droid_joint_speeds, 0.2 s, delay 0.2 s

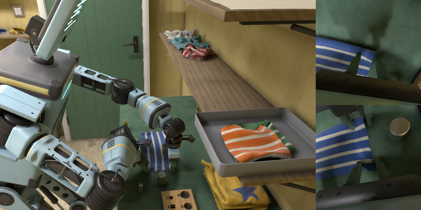R joints 79 27 -88 115 -150 85 92, 448 -53 826, 48 8 -87, -3 -99 -10, 36. L joints 97 -13 -98 37 -96 79 50, 563 -55 821, -1 6 -100, -4 -100 -6, 38. Torso joints 451. Base. Camera 407 -930 1600, 9 88 -47, 99 -10 0

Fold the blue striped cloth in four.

[-0.01, 0.00, -0.01, -0.02, -0.02, -0.02, -0.01, 0.67, -0.02, -0.01, -0.01, -0.02, -0.01, -0.02, -0.01, 0.65, 0.000, 0.000, 0.000, 0.00]
